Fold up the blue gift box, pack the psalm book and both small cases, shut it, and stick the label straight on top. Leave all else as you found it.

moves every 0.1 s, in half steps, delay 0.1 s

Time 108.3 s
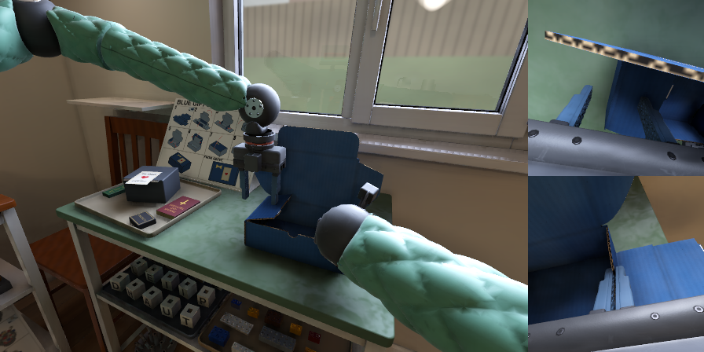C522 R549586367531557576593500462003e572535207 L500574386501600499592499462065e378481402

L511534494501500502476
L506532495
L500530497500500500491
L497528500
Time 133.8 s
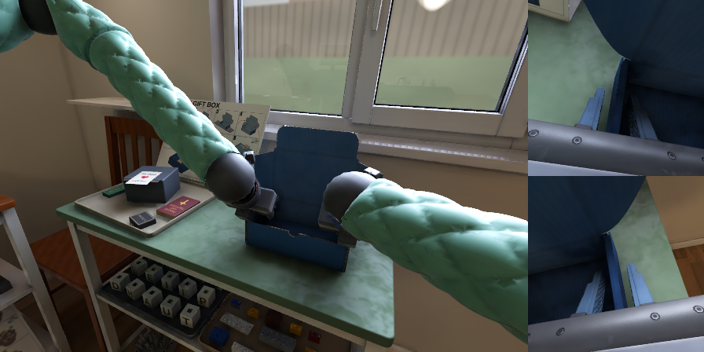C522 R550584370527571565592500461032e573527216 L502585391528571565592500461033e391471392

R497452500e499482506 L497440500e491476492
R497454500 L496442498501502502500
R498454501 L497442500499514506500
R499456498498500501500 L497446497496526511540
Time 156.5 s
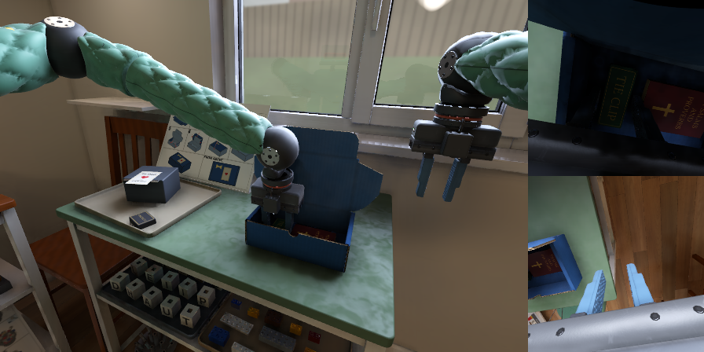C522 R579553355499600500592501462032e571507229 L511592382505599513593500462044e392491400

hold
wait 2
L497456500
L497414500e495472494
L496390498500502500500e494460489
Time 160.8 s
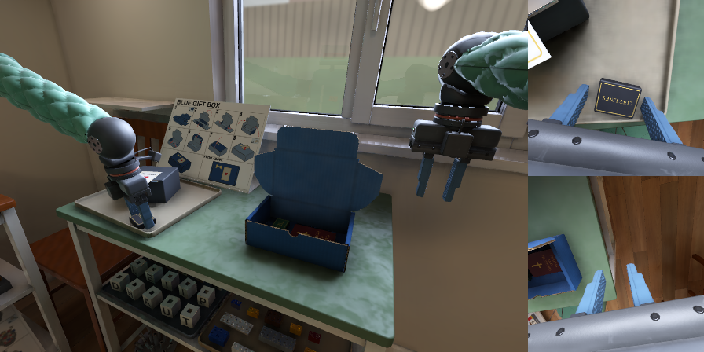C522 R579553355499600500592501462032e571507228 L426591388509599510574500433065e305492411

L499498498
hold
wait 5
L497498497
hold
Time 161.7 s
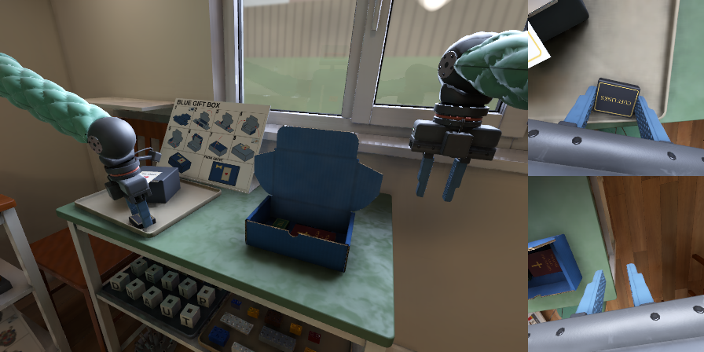C522 R579553355499600500592501462032e571507228 L426590388509599510574500433054e306492411

hold
hold
L497486500
L497468500
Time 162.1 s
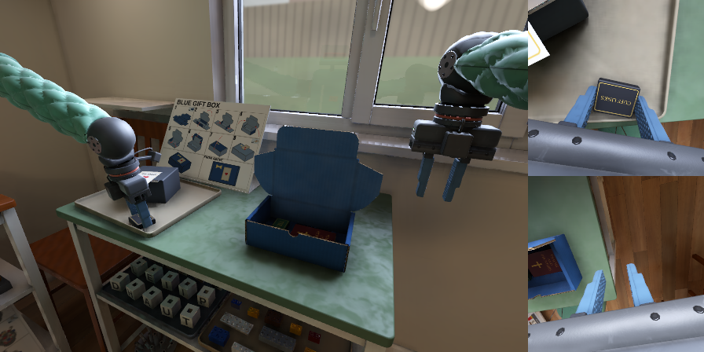C522 R579553355499600500592501462032e571507228 L426590388509599510574500433054e306492411

L497434500e494472489
L502406499e493456485
L519398495500496500500e513454487
L541410493500492500500e542458495
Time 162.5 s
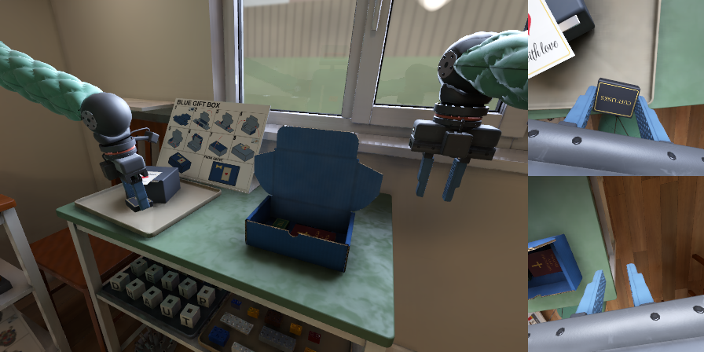C522 R579553355500600500592501462032e571507228 L426575388509599510574500433054e303486408

L572442491500490500500e581466505
L597470489500490500500e611476511
L604494486500490500500e624488511
L604496486502490499500e622494508
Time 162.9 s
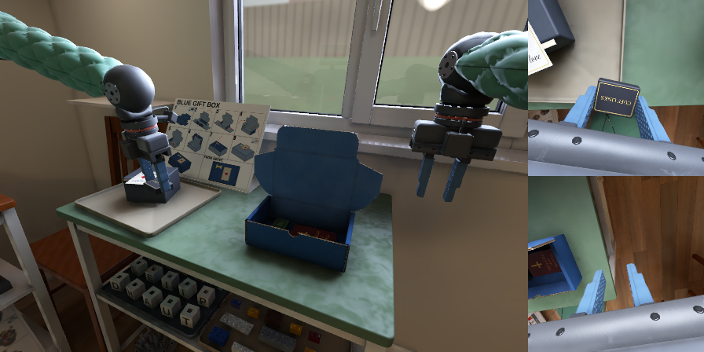C522 R579553355499600500592501462032e571507228 L443565386508599510579500439054e317477408

L602496487502490499500e619498505
L602496487500490497500e620502499
L604496486500490497500e619504495
L606498485502492499500e619508492
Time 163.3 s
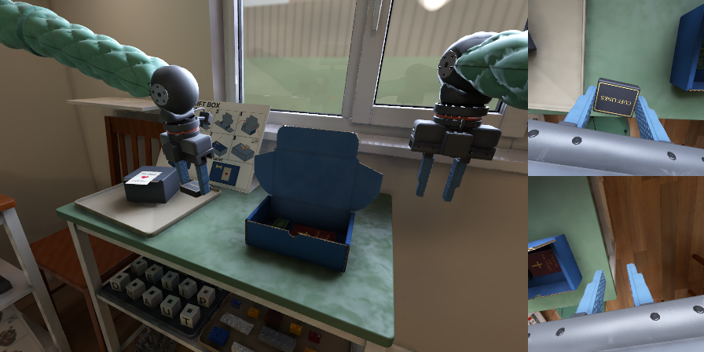C522 R579553355500600500592501462032e571507229 L466565383507599511583500445054e341475408

L606498485502492499500e618512487
L607498486500490497500e614516483
L605496487500490497500e612518480
L606496485500490500500e614522476
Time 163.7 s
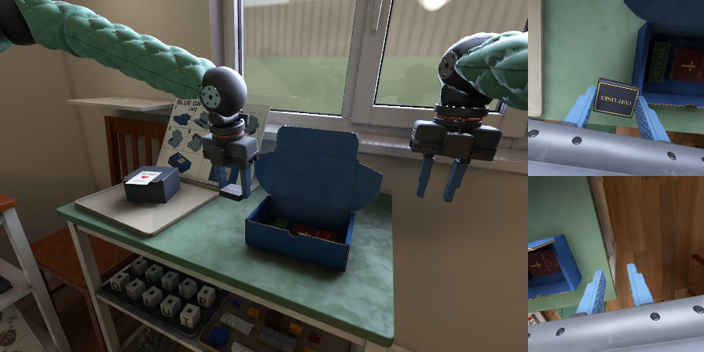C522 R579553355499600500592501462032e571507229 L489565379506599512587500451054e364475404

L604496486500490500500e613524471
L604498486500490497500e610528468
L604496486500490497500e609530464
L600500487502492499500e607536461
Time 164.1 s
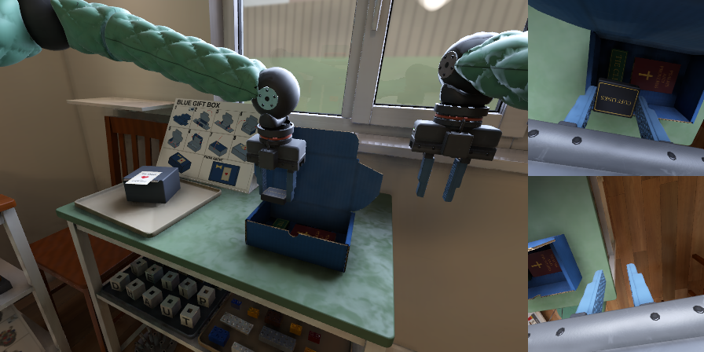C522 R579553355499600500592501462032e571507229 L512565376505599512590500457054e386477397

L591518489502492499500e601546463
L575534491502494499500e583550469
L539526494e552536482
L512510498
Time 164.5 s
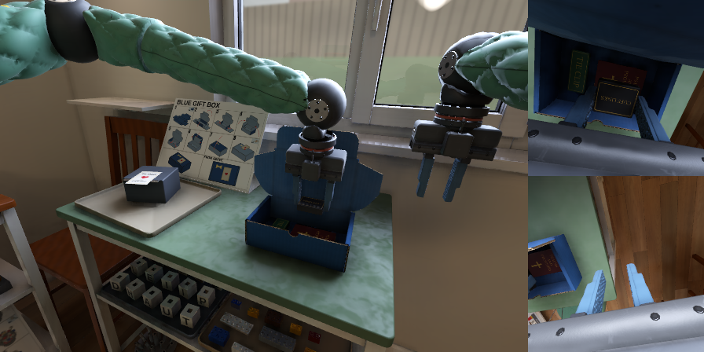C522 R579553355499600500592501462032e571507229 L530571374504599513592501462054e404483390

hold
hold
L497520500
L499546498500498500500
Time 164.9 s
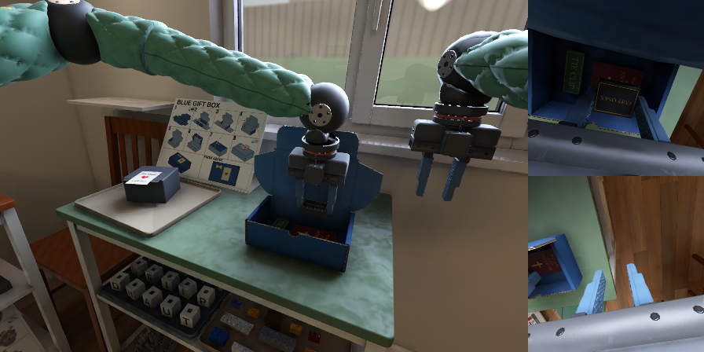C522 R579553355500600500592500462032e571506229 L530571374505599513592500462054e406484389

L499560498
L499556498e521544501
L497542500e519532498
L496530498
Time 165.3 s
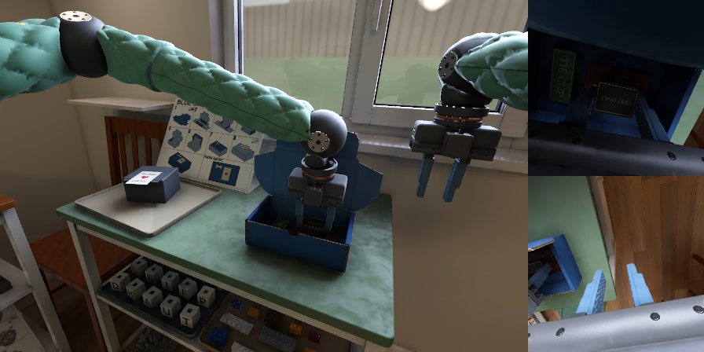C522 R579553355499600500592501462032e571507229 L531584374505599513593501463054e408490390

L497516500
L497508500
hold
L497498500500500500510
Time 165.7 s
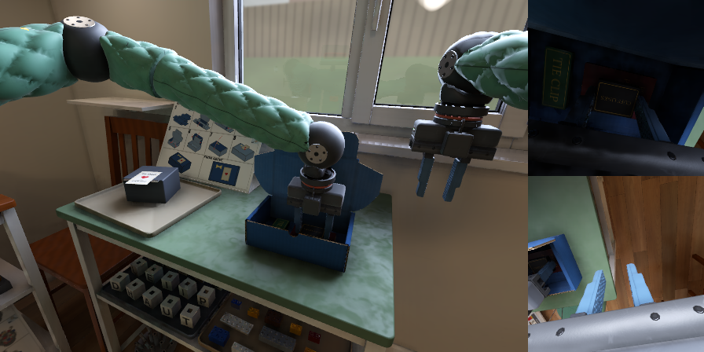C522 R579553355500600500592501462032e571507229 L530588374505599513593501463054e409492390

L497498500500500500507
hold
hold
hold
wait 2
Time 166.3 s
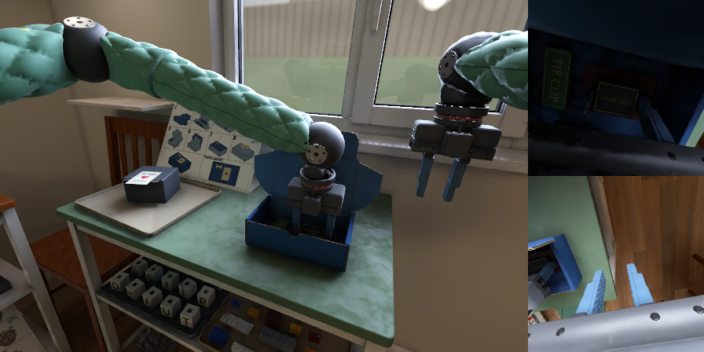C522 R579553355499600500592501462032e571507229 L530588374505599513593501463061e409493390

hold
hold
R494490505504486502494 L496460495
R489486512508474504500 L495422494e499478493
R484484513510468502500 L495404491e497466490
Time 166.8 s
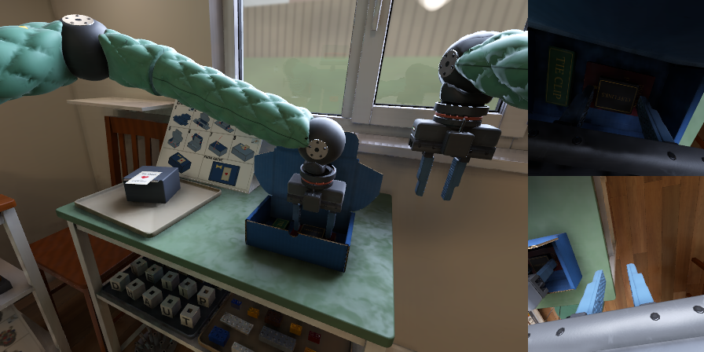C522 R579553356498600502595502468025e571507229 L530583373505599513593501463061e409492390

R484482513510468502500 L491412492500502497465e494470492
R486484514509466505500 L479438499502514493500
R486484514509468505500 L466466512504528492500
R484484515511468504500 L458480518504534489500
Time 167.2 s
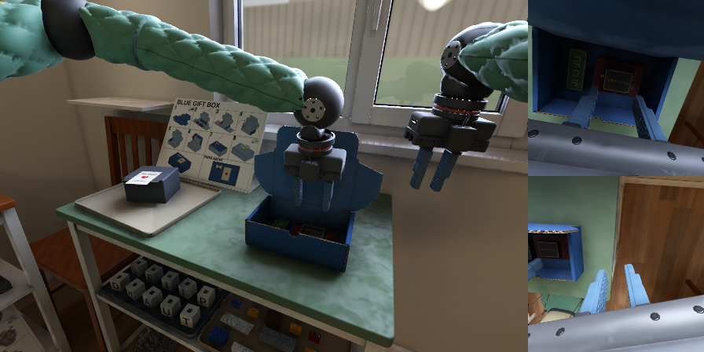C522 R576550359494599508599507492026e571508229 L527568373509599514590498456038e403482390

R486484514510468502500 L458482518506534488500
R484484513509468505500 L457480517506534488500e444506532
R484484513509468505500 L458478515504534489500e444508529
R486484511511468504500 L458480515504534489500e441516532
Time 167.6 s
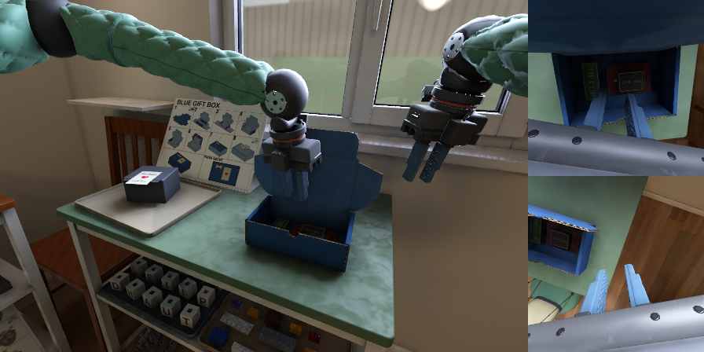C522 R573547362488598513598510516026e572509229 L519564377520597514576493435026e389481397

R486484514511468504500 L458482515506534488500e441522532
R486484514508468504500 L458480515504536486500e438522532
R484486513508468504500 L457480514504536486500
R484486513511468504500 L456480515506534488500
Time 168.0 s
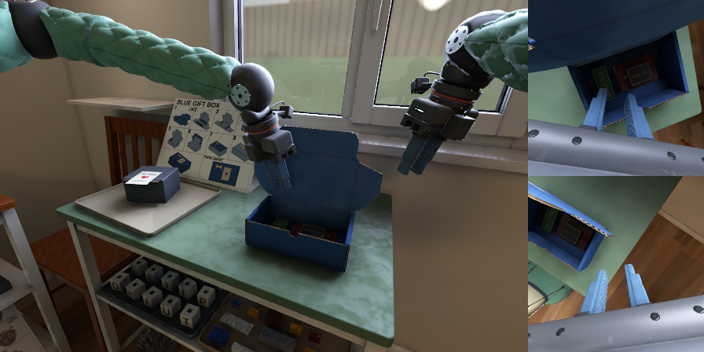C522 R571545365482597516592510539026e572510231 L511561380532594510556490418026e374482404

R486486514511468504500e498506527 L457480514504534489500
R485488517509468505500e497502528 L459480513504534489500
R485488517509468505500e498510532 L457480514506534488500
R485490517511468504500e498514530 L456480515506536488500
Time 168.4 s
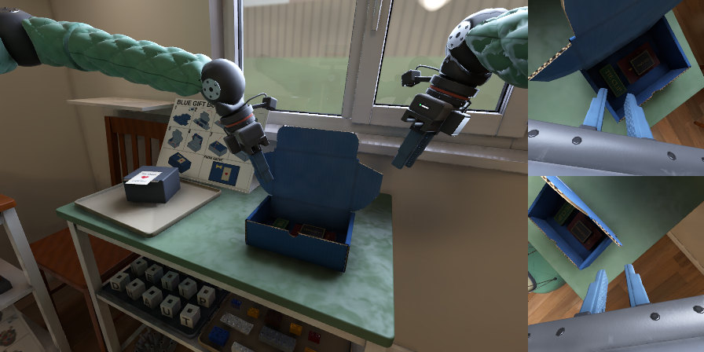C522 R568543368475595518579510560026e572510233 L502557383542591504532489406026e359486409

R487492516510468502500 L457480514506534488500
R490496516508468504500 L458480515503534488500
R489498519509468505500 L458480518503536488500e441542516
R489500519511470504500 L464482526506534488500
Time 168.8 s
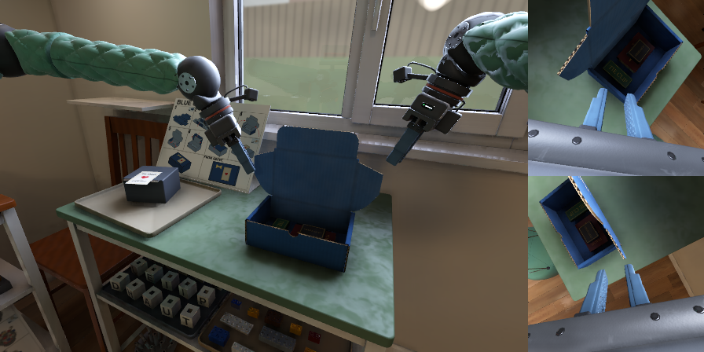C522 R566542372467593518563507578026e571512237 L494553387550586495506491401026e344492414

R490502516511468504500 L472482533506534488500
R491502515509468505500 L484486538506534488500
R493500516508470504500 L494492543504536486500
R493500511506482501500 L501494543503534488500
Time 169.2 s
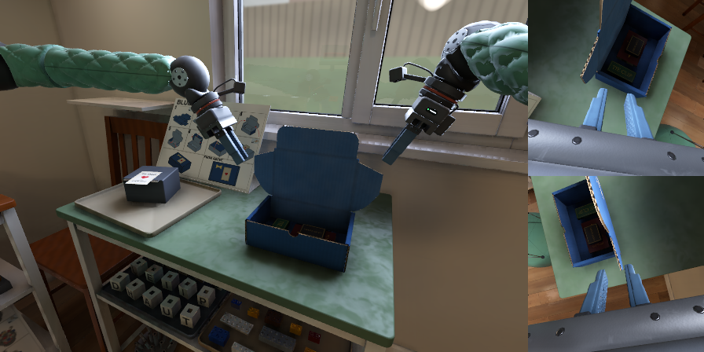C522 R565543376460590516543502590026e571515242 L489551394555582485480495402026e333500416

R495496504503494500500 L507494543504530489500e512550508
Re497498515 L509494544504520492500
R497494497500500500500 L510496541
L504496527
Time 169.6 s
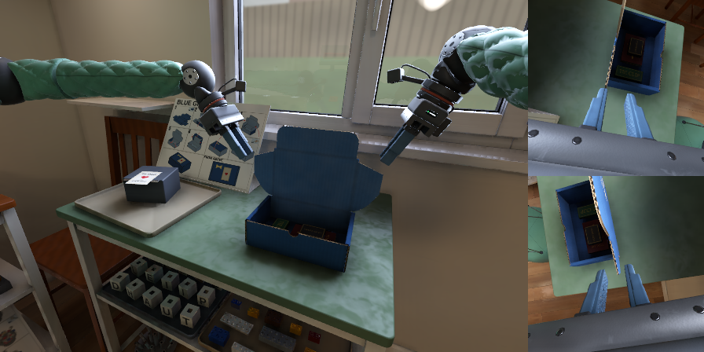C522 R565543377459590516538501593026e571515244 L491551404557579476463499407026e333509418

L500496510
L498498501
hold
R494500499 L500500497
R487520503 L512516493
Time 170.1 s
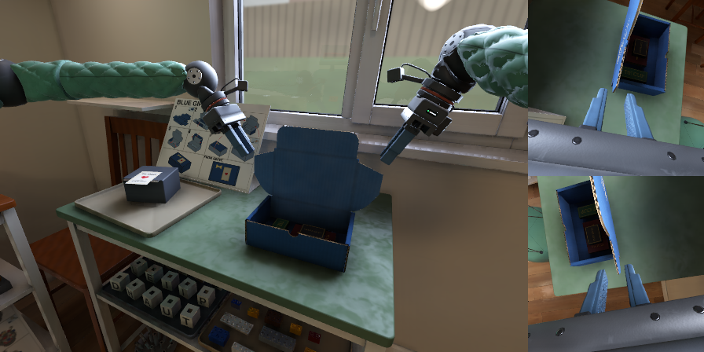C522 R564543377459590516537501593026e571515244 L492550407557579476463499407026e334510418

R478540508 L524536488
R473552511 L533548487
R473550511500498500500 L531544488e547520501
R481528505 L518526491e531516501
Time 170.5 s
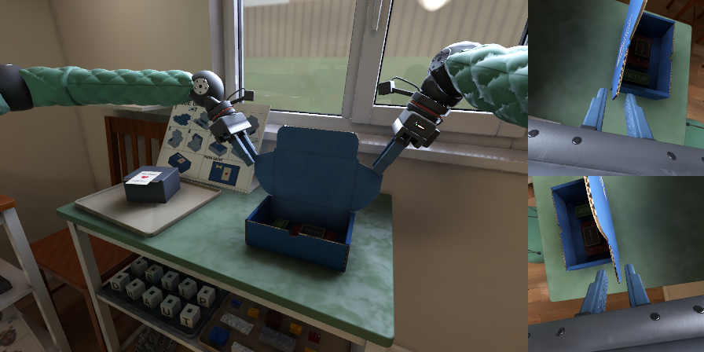C522 R561551379459590516538501593026e571518245 L497557405557579476463499407026e338513418

R490506500500500500500 L503506495
hold
hold
R499498498500500500474 L499498498500500500474
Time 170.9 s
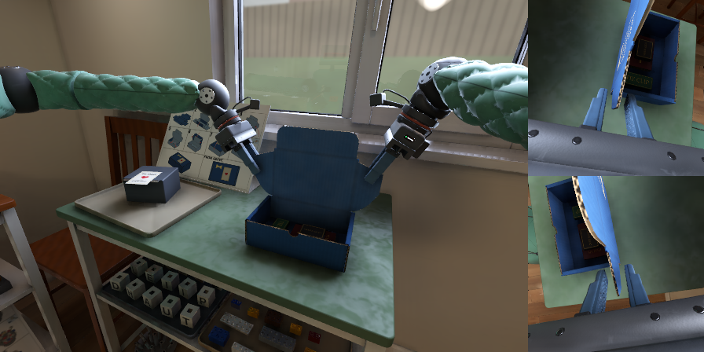C522 R559555379459590515537501593026e571520245 L499561403557579476463499407026e341514418

hold
hold
hold
hold
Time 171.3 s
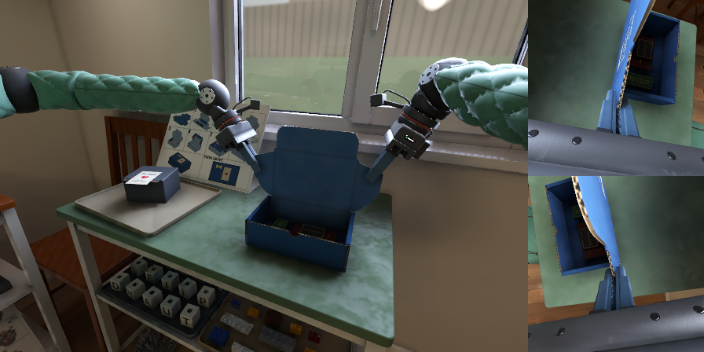C522 R559555379459590515537501593003e571520245 L499561403557579476463499407003e341514418

hold
L497496500500498500500
R496496498500508500500 L496496498500492500500
R495498497500516500500 L495498494500484500500
R495498494500524500500e501498489 L495498491500476500500
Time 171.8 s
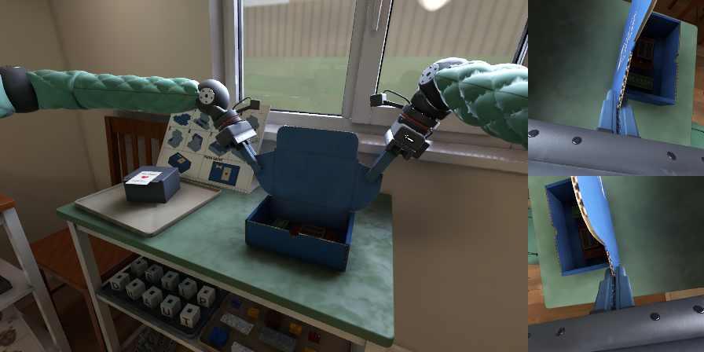C522 R559555379459590516539501592002e571520244 L499561403557579478465499406002e341513418

R494498492500530500500 L494498489500470500500
R494498492500536500500 L496498488500466500500e511464494
R492498493499538498500 L496498488500464500500e512458493
R492498493499538498500 L497498487500462500500
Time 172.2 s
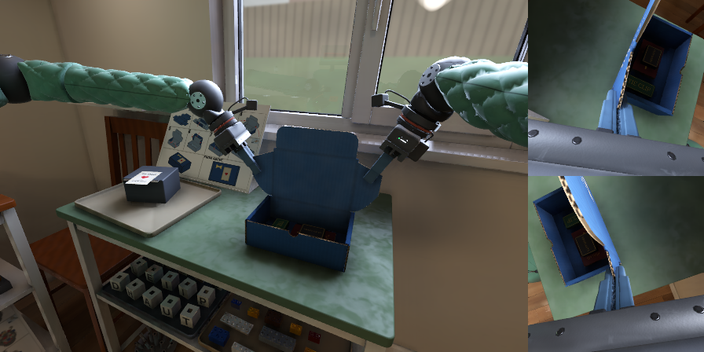C522 R558555378464590525558501582002e572519238 L499561401561579490485499401002e339506417

R491498492499538498500 L497498487500462503500
R491498492499538498500 L500498487500462503500
R489498493499538498500 L500498487500462503500e534470491
R491498495500536500500 L502498486500462503500e541474490
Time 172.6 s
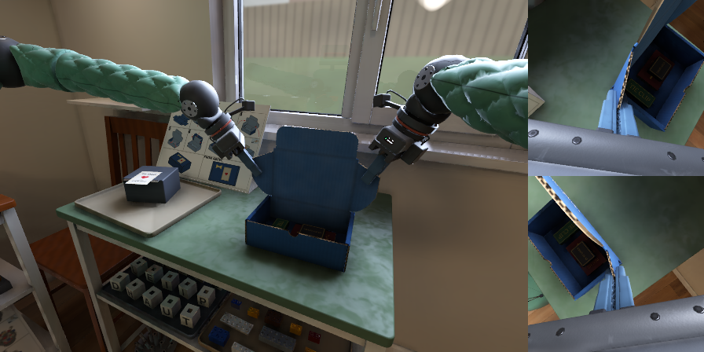C522 R557555377472590534578501563002e573518232 L499561399561579507513499401002e341497415

R489498496498538501500 L502498486500462503500e542480492
R489496496498538501500 L503498488498460501500e548486492
R488498497499538498500 L504498489498462501500e552490492
R488498497500538500500 L504498489500462503500e554490490
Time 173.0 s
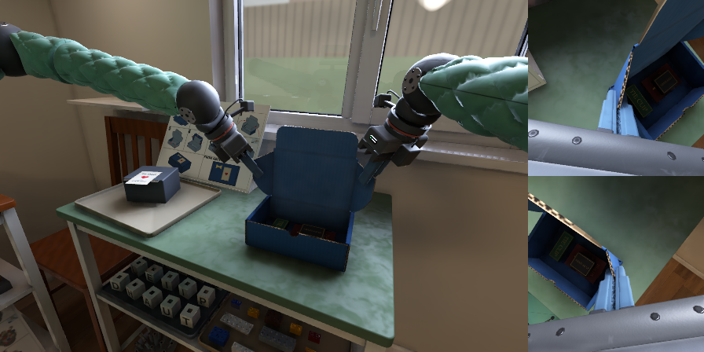C522 R556555376482590540592501539002e573516228 L499561396557579524540499408002e348491413

R488498497500538500500 L506498488501462502500e558492489
R488498497500538500500 L506498488498462501500e560494488
R488498497498536501500 L506498488498464501500e561494487
R489498499498536501500 L507498489498464501500
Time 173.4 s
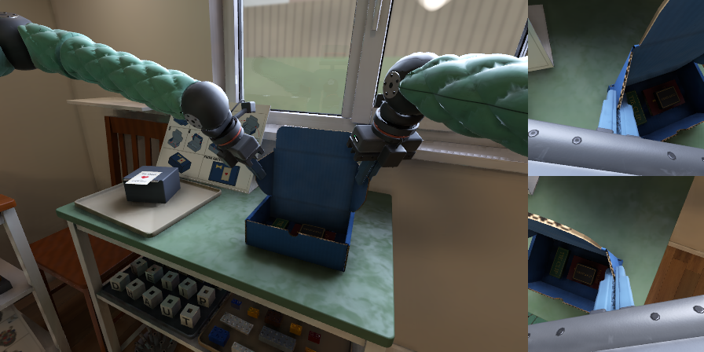C522 R554555375495590543599500512002e572514226 L501561394547579539564499423002e357487410

R489498499500538500500 L508498488500462500500
R486498496504536499500e499494508 L508500488504464499500
R485500491510534497500e500500497 L506502485509466495500
R484502487516530495500e501506489 L505504483515470493500
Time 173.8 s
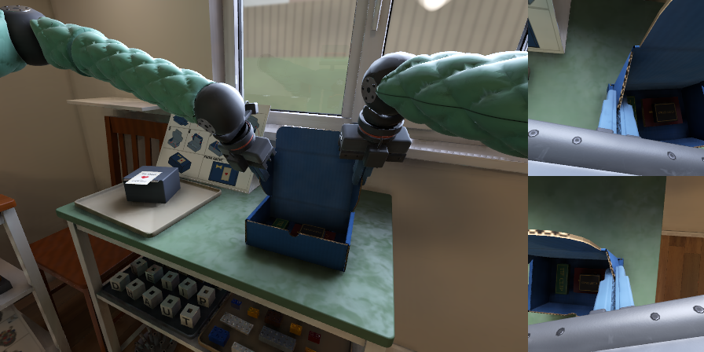C522 R552555375507589544599500485002e572512227 L502561392535578552583500444002e369485407

R483504485522528495500e502512480 L502506480518472491500
R483506483526524494500 L499510480523476487500
R483510483531520493500 L498512481527482486500e559504478
R484512480532516492500 L497514484530484486500e561506477
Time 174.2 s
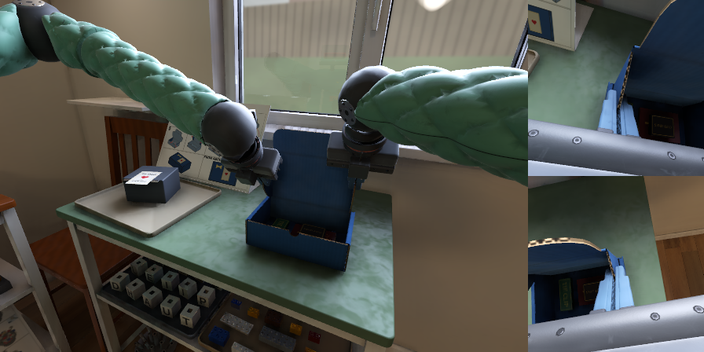C522 R549556372521581554593500464002e573514221 L503563389528567568593500462002e380483403

R485514478531512493500 L496514483527486486500e562516478
R487516480532506492500 L495516484530492486500e556516481
R488518479534502488500 L493518485533498487500e555514479
R489520480532496485500 L492518486534504488500e551516480
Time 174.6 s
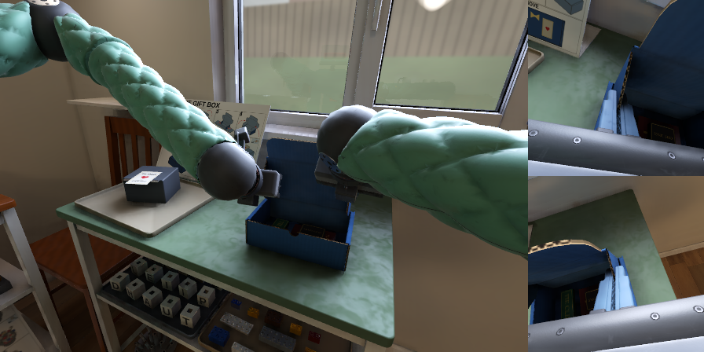C522 R547559368532564570590503456002e573520212 L503566386528548584596496471002e390483398

R492518481529492485500 L493518488532508492500e545510479
R493518485523490484500 L491516492530510496500
R494514487519490485512 L492514493527510499500
R494508492510492490500 L493508495
